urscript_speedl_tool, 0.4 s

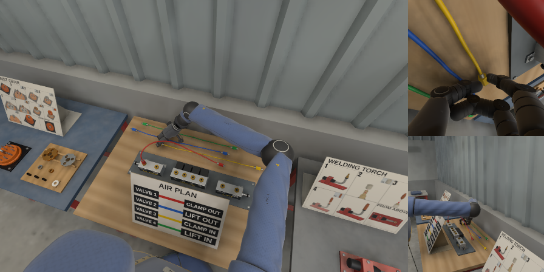R -258 1043 656, -57 82 3, -62 -41 -67, 0, tips 0 2 167, 15 30 178, -15 -24 119. Base. Camera 1063, -1 84 55, 100 1 0

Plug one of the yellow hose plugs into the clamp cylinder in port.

speedl(in_tool([-0.079, 0.062, -0.132, 0.04, -0.06, -0.53]), a=5)
rq_move(254)
set_thumb([0.000, 0.000, 0.000])
set_index([0.000, 0.000, 0.000])
set_middle([0.000, 0.000, 0.000])
set_base([0.000, 0.000, 0.000])
